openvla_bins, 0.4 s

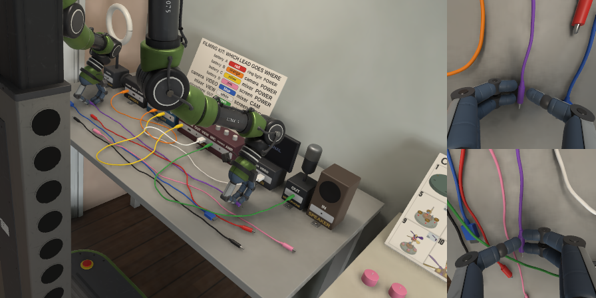R 33 155 1186, -18 85 50, 67 -26 69, 1, tips 0 -9 129, 12 10 131, -12 9 131. L -513 -175 1582, -18 85 50, -66 28 -70, 13, tips 0 16 129, 12 -14 130, -12 -15 131. Base. Camera 742, 18 -85 -50

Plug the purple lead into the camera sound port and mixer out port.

128 128 128 128 128 128 0 128 129 127 128 127 127 128 127 127 128 128 128 128 128 128 0 128 124 128 128 132 128 128 132 128 128 128 128
